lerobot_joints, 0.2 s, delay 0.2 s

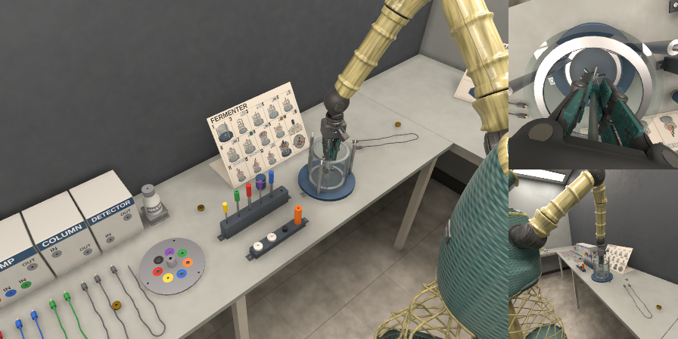R joints 146 36 -9 123 -60 -27 91, 554 -451 150, 0 0 -100, 90 44 0, 15. Torso joints 724. Base. Camera 426 694 1112, 26 -68 -68, -94 -33 -3
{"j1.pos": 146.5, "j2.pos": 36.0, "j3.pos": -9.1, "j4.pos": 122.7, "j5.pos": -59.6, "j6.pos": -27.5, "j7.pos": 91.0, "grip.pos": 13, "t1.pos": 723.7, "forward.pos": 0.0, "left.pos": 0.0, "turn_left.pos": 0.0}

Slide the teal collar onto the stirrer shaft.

{"j1.pos": 143.7, "j2.pos": 35.9, "j3.pos": -8.8, "j4.pos": 121.9, "j5.pos": -60.4, "j6.pos": -25.6, "j7.pos": 91.7, "grip.pos": 1, "t1.pos": 724.4, "forward.pos": 0.1, "left.pos": 0.0, "turn_left.pos": 0.0}
